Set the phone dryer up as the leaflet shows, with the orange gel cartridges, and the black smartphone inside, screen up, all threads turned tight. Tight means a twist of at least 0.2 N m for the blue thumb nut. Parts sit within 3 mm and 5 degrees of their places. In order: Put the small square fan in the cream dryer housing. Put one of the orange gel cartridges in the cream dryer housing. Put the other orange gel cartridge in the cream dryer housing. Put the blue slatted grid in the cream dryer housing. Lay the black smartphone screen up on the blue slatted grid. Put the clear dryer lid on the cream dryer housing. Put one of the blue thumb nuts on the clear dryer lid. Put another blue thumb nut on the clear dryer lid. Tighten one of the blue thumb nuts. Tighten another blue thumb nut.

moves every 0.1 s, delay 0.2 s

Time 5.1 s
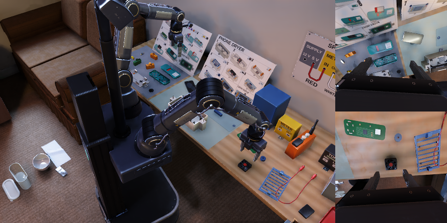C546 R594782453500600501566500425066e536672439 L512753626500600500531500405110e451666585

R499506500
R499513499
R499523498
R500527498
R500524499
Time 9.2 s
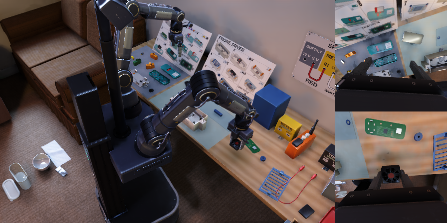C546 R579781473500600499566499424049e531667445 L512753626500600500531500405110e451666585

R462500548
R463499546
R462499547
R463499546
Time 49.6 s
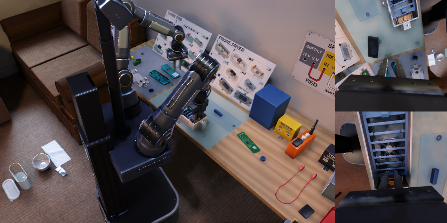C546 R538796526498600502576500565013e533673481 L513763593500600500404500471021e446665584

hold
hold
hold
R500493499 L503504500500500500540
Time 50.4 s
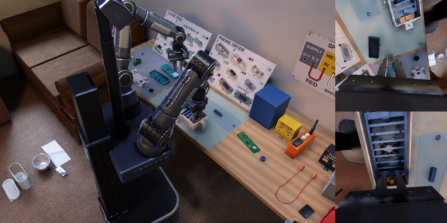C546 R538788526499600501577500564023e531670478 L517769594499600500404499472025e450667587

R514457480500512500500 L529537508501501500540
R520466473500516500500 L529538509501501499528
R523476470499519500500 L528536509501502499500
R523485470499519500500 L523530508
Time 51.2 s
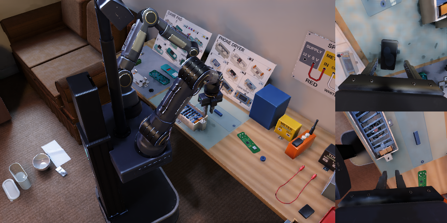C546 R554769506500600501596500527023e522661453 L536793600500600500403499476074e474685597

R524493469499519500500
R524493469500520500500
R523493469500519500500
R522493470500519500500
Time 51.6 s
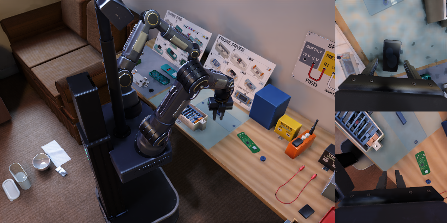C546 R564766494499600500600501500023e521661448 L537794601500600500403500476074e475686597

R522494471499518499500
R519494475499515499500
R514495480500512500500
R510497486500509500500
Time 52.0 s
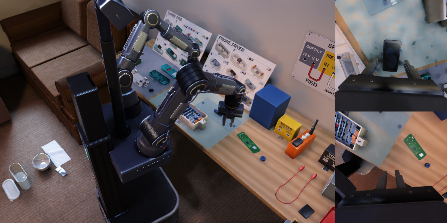C546 R573764483500600500597500475023e520661444 L537794601500600500403500476074e475686597

R506498492500505500500
R503499496
hold
hold
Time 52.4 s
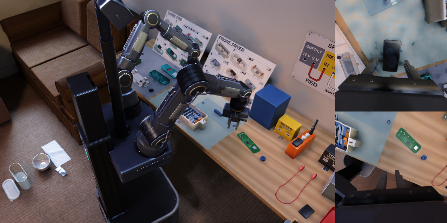C546 R576763479500600500594501467023e520661444 L537794601500600500403500476074e475686597

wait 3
R498499500
R498499500500501500500
hold
hold
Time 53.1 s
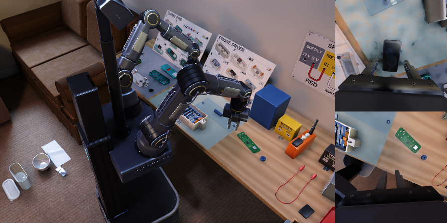C546 R576763479500600500594500467023e520661444 L536794601500600500403500476074e475686597

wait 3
L499505500
L499511501e504509505
L499519501e507513507
L499522502
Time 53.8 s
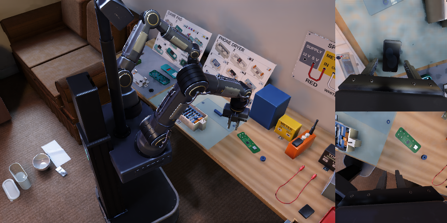C546 R576763479500600500594501466023e520661444 L536796601500600500403500476074e476687598

L499519501
R499500500 L499513500500500500460
L499506500501500500460
L499502500501500500460
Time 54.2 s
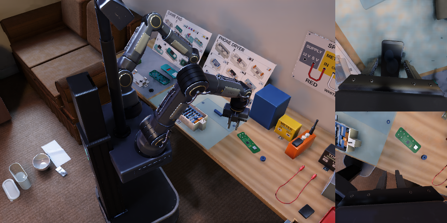C546 R576763479500600500594501466023e520661444 L536804601500600500403500476074e479692600

hold
hold
L499499499500500500460
L499499499500500500490
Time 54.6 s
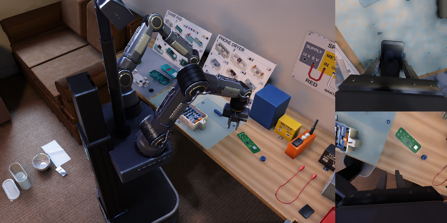C546 R576763479500600500594501466023e520661444 L536805601500600501403500476057e479692600

L499499500500500500490
L500499500500500500490
hold
hold
hold
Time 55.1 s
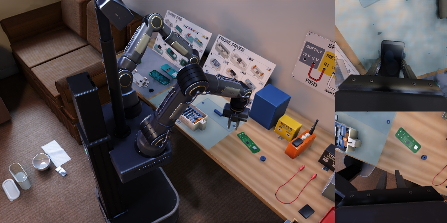C546 R576763479500600500594501466023e520661444 L536805601500600501403500476057e480692600

hold
L499492500
L499483499
L499467499
L499455495500499500500
L497452482500496500500
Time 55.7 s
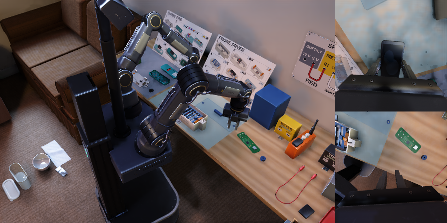C546 R576763479500600500594501466023e520661444 L536796601500600501403500476057e477689599

L494460466500493500500
L492473452500490500500
L491485445499489500500
L490495441499488500500
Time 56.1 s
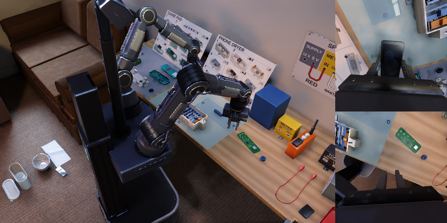C546 R576763479500600500594501466023e520661444 L535782589500600501405500467057e471677591

L490498441500487500500
L490499441500487500500
L490500440499488500500
L490503441499488500500
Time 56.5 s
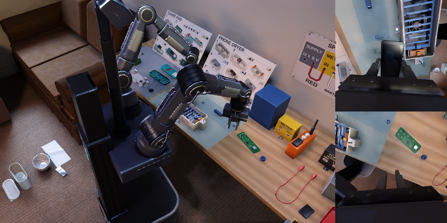C546 R576763479500600500594501466023e520661444 L531781562500600501414500449057e473672581

L491507446499488500500
L492515456500490500500
L494521468500493500500
L496519483
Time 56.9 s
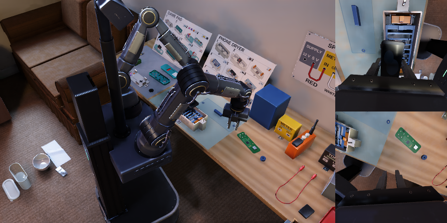C546 R576763479500600500594501466023e520661444 L528784543500600500422500438057e480670571

L498513494499499500500
L499507499
hold
hold
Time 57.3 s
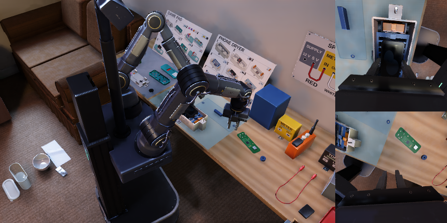C546 R576763479500600500594501466023e520661444 L527791539499600500424500435057e485673567

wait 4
L499500500
L499501500500499499500
L499503500
L498504500
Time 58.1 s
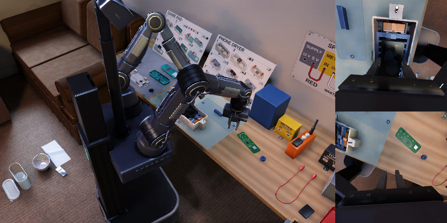C546 R576763479500600500594501466023e520661444 L527792539500600500424500435057e485673567

L498505500
L499505500
L499505500
L499505500
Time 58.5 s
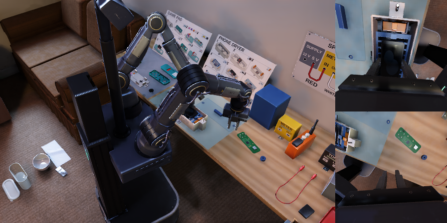C546 R576763479500600500594501466023e520661444 L527794539500600500424500435057e487674567

L499505500
L499505500501500500510
hold
hold
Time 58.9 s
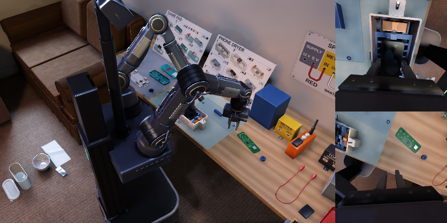C546 R576763479500600500594501466023e520661444 L527796539500600500424500435057e489675566

hold
hold
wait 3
R498501506500501500540 L499493500
R498503513500503500540 L499485500
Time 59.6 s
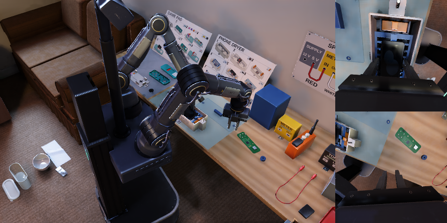C546 R576763479500600500594501466023e520661444 L527796539500600501424501435067e489675566

R497507525500506500540 L498472501
R497510536500509500540 L496461504500501500500
R496512545500510499540 L489455511500505500500
R496513549500511499535 L481457519500509500500
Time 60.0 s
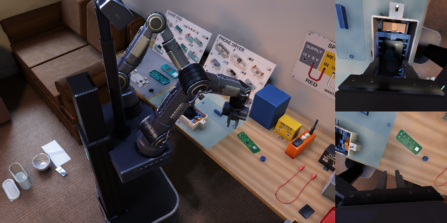C546 R576765486499600500592501461030e524662449 L527788539501600501424501435067e481670568

R495514552500512500500 L473464528500512500500
R495514552500513500500e511511542 L468475535500515501500
R496514551500513500500 L464484539500517501500
R496514550500512499500 L463489539500517501500
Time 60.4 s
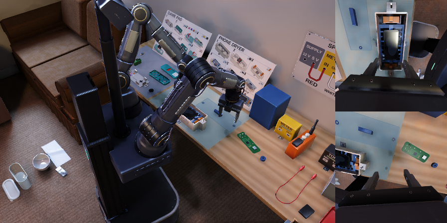C546 R574771506499600500584500446072e530666465 L519772548501600501416501446067e461663574

R496516550501512499500 L463491540500517500500
R496518548501511500500 L464492540500517500500
R497523545501510500500 L463492541500518500500
R497527538501509500500 L463492539500518501500
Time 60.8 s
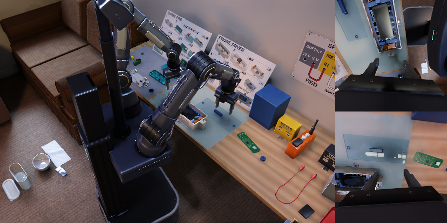C546 R573778527500600500573500432072e533673482 L504768564501600500405501468067e440660576

R498530526501507499500 L463492538501518501500
R498528515500504499500 L465492537501517500500
R499521506 L469493533501515500500
R500512502 L476495526500512501500
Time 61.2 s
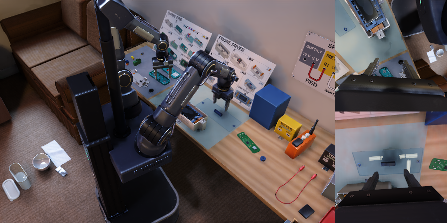C546 R572789541500600500565500424072e535681494 L489765581500600500400500492067e425659569

R500505499501500500500 L484496517500508501500
R500502499 L490497510500505500500
L495498504501502500500
hold
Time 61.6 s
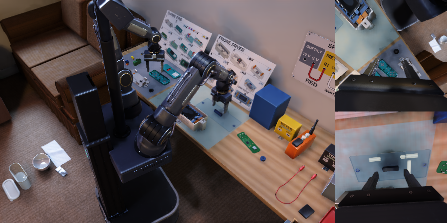C546 R572794542500600500564500424072e536683495 L480763591500600499400500508067e421658566

hold
hold
hold
hold
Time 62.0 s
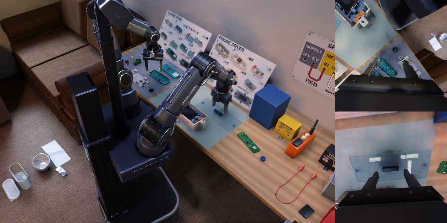C546 R572794542500600500565500424072e536683495 L479763591500600500400500508067e421658566

R500499498
L500499498
hold
hold
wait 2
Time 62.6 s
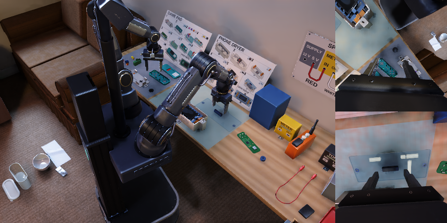C546 R572794542500600500565500424072e536683495 L480763591500600500400500508067e421658566

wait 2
R499503500
R499509501
R499516501
R499520501
R499516500
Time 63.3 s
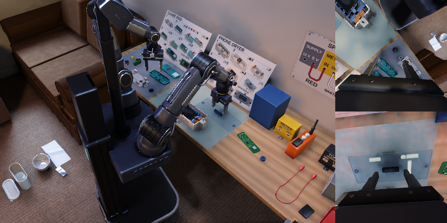C546 R572799542500600500565500424072e537685497 L480763591500600500400500508067e421658566

R499511499501500500460
R500505499501501500460
R499503499500500500460
R500500499500500500500
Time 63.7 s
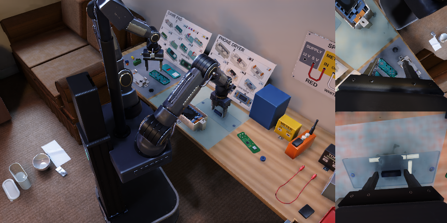C546 R572803543500600500564500423072e538688498 L480763591500600500400500508067e421658566

hold
R500499499500500500460
R499500499500500500490
R499500499500500500490
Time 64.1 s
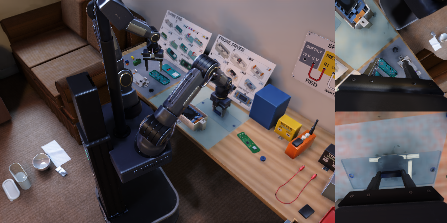C546 R572803543500600500564500424055e538688499 L480763591500600500400500508067e421658566

R499499499500500500490
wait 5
R500493499
R499485499
R499470499
R497458499
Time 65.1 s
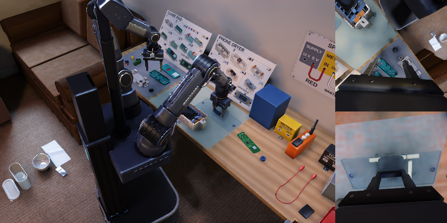C546 R572801543500600500564500424055e538687498 L480763591500600500400500508067e421658566

R489452498
R477454498
R463466496
R452477495
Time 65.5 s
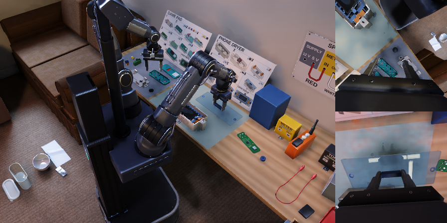C546 R569786542500600500564500424055e531677491 L480763591500600500400500508067e421658566

R447489494
R446495495
R447500495
R448502495500499500500
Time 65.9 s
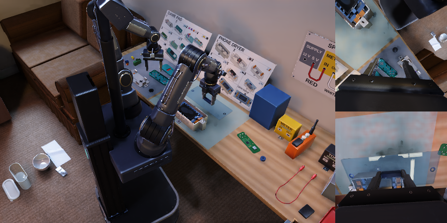C546 R549777541500600500564500423055e520668487 L480763591500600500400500508067e421658566

R456506495
R466509496
R481510497
R493509499
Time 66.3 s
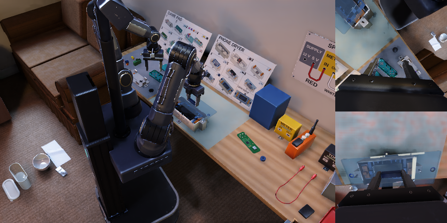C546 R530779539501600500565500424055e512664487 L480763591500600500400500508067e421658566

R498506499
hold
L499499499
hold
